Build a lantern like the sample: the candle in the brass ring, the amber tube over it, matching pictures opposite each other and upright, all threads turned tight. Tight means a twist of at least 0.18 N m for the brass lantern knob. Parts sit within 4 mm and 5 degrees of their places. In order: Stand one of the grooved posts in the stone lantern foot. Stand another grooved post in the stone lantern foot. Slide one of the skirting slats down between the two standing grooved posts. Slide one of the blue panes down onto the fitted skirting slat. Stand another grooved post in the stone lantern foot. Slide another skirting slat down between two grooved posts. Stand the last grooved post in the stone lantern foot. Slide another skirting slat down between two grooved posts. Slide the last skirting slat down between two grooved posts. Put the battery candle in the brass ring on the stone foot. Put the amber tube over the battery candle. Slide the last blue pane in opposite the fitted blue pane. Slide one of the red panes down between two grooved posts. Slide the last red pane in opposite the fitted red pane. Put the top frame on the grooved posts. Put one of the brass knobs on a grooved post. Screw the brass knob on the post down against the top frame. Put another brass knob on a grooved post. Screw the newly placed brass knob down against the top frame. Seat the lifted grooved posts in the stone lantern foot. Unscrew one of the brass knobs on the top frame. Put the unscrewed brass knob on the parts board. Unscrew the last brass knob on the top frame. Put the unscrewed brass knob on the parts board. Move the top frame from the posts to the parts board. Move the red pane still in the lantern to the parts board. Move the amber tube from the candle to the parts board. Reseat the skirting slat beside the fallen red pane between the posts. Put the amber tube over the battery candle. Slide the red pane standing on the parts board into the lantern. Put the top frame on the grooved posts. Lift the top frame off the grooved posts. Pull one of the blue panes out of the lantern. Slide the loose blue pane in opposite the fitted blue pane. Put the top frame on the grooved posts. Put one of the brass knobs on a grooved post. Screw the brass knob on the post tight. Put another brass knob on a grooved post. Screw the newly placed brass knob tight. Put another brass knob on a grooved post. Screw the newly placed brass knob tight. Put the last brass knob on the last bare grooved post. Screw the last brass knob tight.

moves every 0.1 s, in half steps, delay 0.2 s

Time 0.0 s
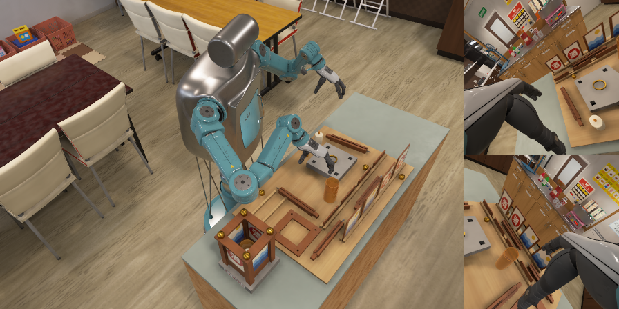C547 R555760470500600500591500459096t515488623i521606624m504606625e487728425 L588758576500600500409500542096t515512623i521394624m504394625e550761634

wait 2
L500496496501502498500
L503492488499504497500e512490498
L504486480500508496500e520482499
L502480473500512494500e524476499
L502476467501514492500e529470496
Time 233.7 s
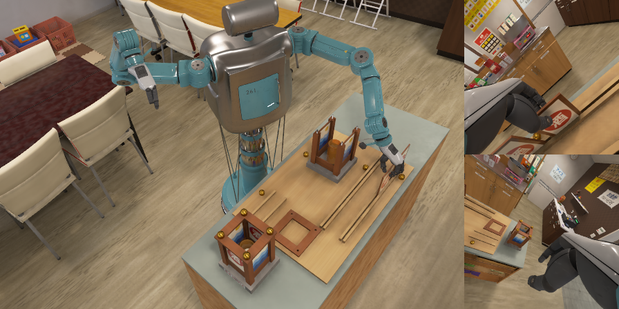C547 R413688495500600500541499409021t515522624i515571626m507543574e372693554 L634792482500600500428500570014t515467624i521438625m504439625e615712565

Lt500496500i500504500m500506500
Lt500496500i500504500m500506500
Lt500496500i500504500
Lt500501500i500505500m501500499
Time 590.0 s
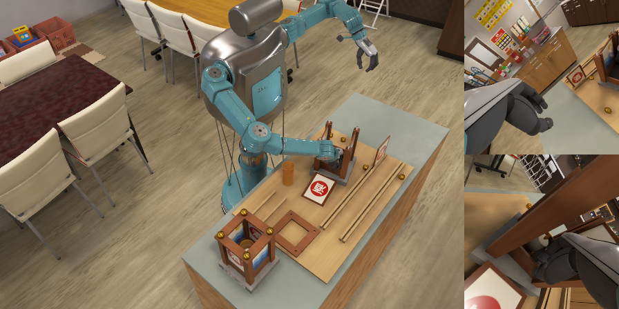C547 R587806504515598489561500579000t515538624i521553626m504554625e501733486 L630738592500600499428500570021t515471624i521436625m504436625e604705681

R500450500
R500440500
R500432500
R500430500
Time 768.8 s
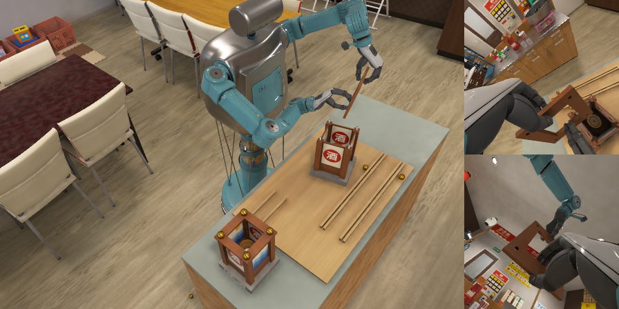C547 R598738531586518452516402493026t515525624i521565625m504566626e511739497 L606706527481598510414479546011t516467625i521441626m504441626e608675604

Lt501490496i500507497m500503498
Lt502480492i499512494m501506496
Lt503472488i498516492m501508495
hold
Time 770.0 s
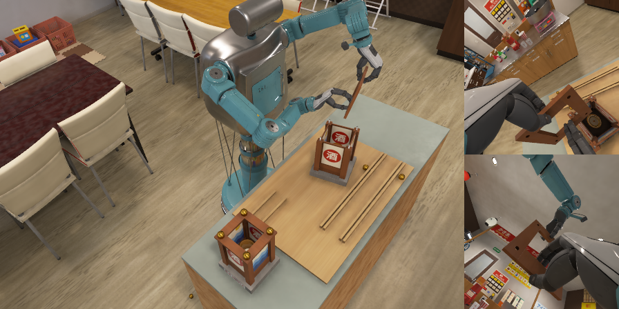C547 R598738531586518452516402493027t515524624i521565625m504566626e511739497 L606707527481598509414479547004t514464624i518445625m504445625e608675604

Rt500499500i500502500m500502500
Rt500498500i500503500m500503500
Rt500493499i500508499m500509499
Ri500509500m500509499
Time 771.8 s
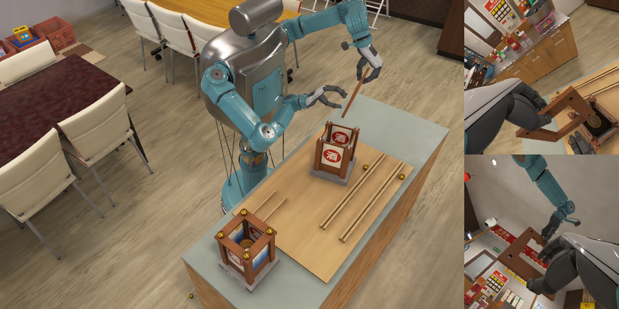C547 R590736536586518452516402492047t515516624i521577626m504578625e507746498 L606707527481598510414479546004t514464624i522446625m504444626e608675604

L500500500
Lt505474489
R500500500
Li499516493
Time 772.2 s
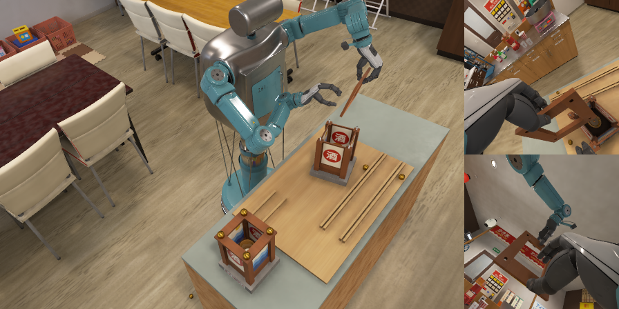C547 R586735538586518452516402493047t515516624i521577626m504578625e505749499 L606707528481598510414479546004t513464624i521446625m504444626e608675604

hold
hold
L515500527499500497500
L530502555498502495500
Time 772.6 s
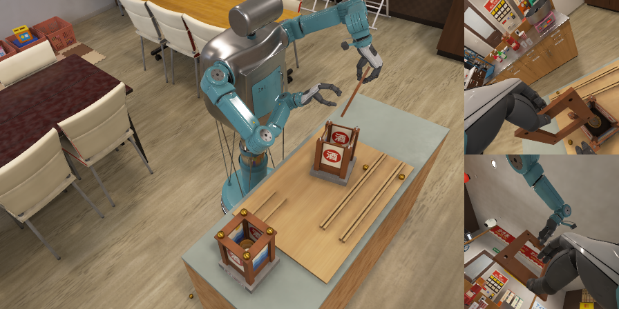C547 R586735538586518452516402493047t515516624i521577626m504578625e505749499 L606707528481598510414479546004t513464624i521445625m504444626e608675604

L539502576496502494500
L542504583496502494500
L546504585497502492500e523512595
L546504585497504492500t506475489
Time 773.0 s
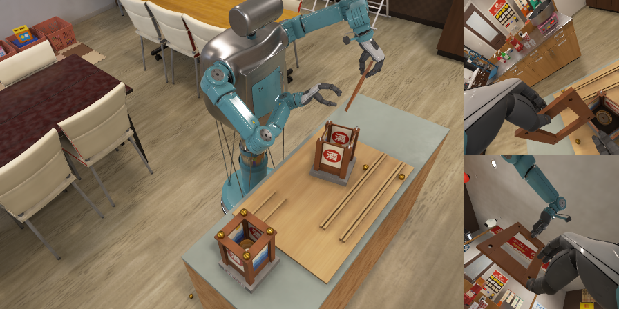C547 R586735538586518452516402493047t515516624i521577626m504578625e505749499 L612707539485599507414483548004t513464624i521445625m504444626e613676614

L544502586497504492500
L544502586497502492500
L546502585497502492500
L546504585497504492500
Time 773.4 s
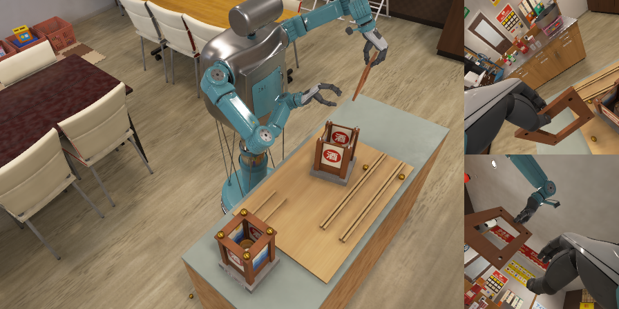C547 R586735538586518452516402493047t515516624i521577626m504578625e505749498 L622708558491599504414490550004t514464624i521445625m504444626e617680634

L545504587497504492500
L542502583497502492500
L538502573498502495500
L531502557498502495500
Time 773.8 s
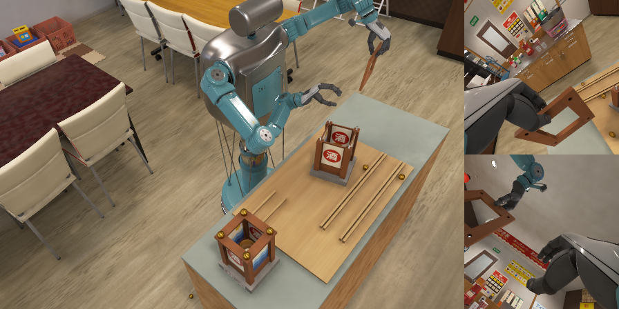C547 R586735538586518452516402493047t515516624i521577626m504578625e505749499 L632709576497600501415497553004t514464624i521445625m504444625e616688654

L517502533
hold
L500500500
Lt506475490
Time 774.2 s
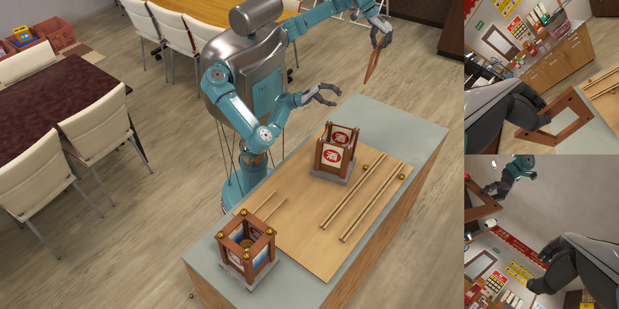C547 R586735538586518452516402493047t515516624i521577626m504578625e505749499 L638709586500600499415500553004t514464624i521445625m504444625e613693665

R503502497
R525506486502500501500
R543512472504500506500t500503500i500497500m500497500
R535514471509500516500t500508500i500491500m500491500
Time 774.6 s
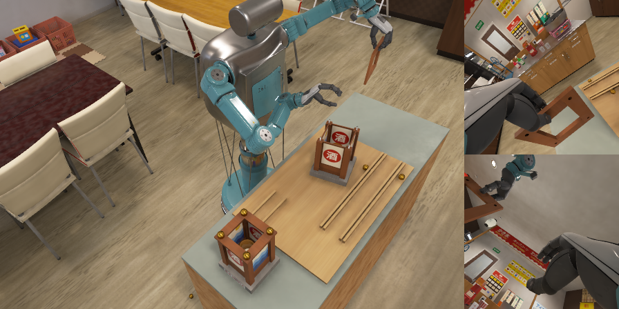C547 R587736537586518452516402493047t515516624i521577626m504578625e505749498 L638709586500600500415500553004t514464624i521445625m504445625e613693665

R511514477514500525500t500509500e495488485
R493512484516500530500t500507499i500495499m500498499
R485512488518500531500t499500500i500497500m500498500
R482514491518500531500t500503500i500497500m500496500
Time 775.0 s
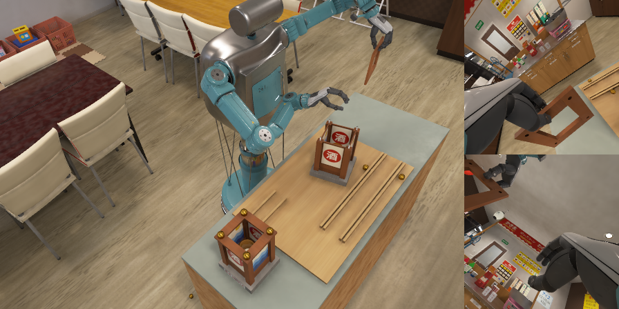C547 R592739532583533454529405485032t515523624i521569626m504570625e504747497 L638709586500600500415500553004t514464624i521445625m504445625e613693665

R483514489518500531500m500496500
R485512490517500533500t500504500m500496500e497490490
R485512490517502533500t500506499i500495499e499488491
R485512490518502531500t501515496i500489497m500495498e498490493
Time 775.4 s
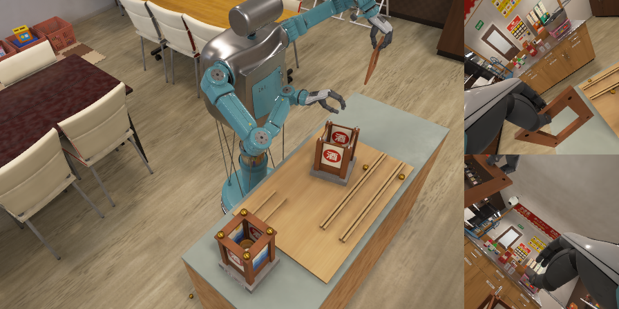C547 R588743530572557460550417473026t515526624i521566625m504567625e502747495 L638709586500600500415500553004t514464624i521445625m504445625e613693665

R485514490518500531500t500501500i500498500m500499500e498492493
R485514490518500531500t500496501i500504501m500501500
R485514488518500531500m500502501
R485514490517500533500
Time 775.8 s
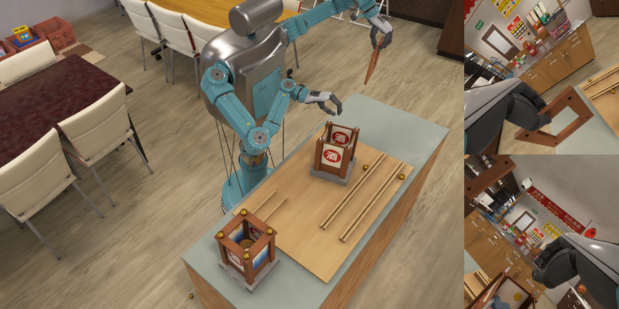C547 R584747528557576469567435464013t516534623i521560624m504564624e501745493 L638709586500600500415500553004t514464624i521445625m504445625e613693665

R485514490517500533500
R487514490518500531500
R487516489518502531500
R485516488518502531500e506488496
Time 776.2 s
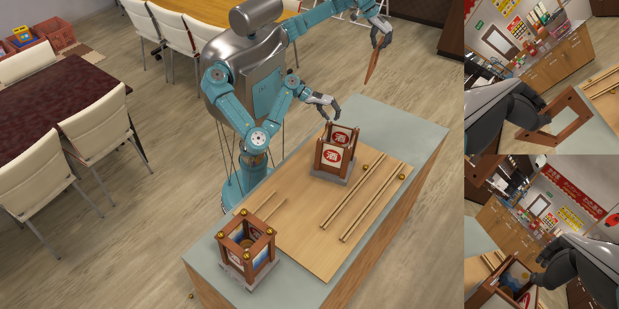C547 R580750526537591480580458457022t515528624i521565625m504565625e502744492 L638709586500600500415500553004t514464624i521445625m504445625e613693665

R485516488518500531500
R485522488516500530500
R487530489516500530500
R490544492512500524500
